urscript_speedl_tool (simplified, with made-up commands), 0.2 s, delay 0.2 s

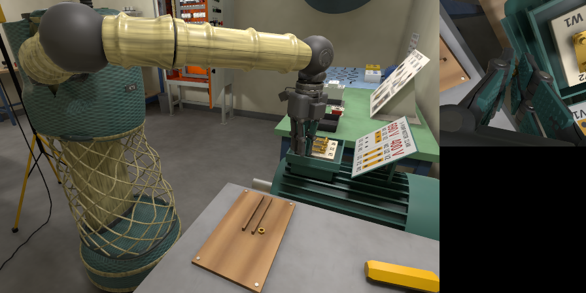R 211 307 607, -1 100 -1, 94 1 35, 8. Base. Camera 420, -1 44 90, 100 3 0

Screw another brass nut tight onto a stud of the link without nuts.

speedl(in_tool([0.082, 0.213, -0.021, -0.01, 0.00, -1.34]), a=5)
rq_move(255)
set_base([0.000, 0.000, 0.00])
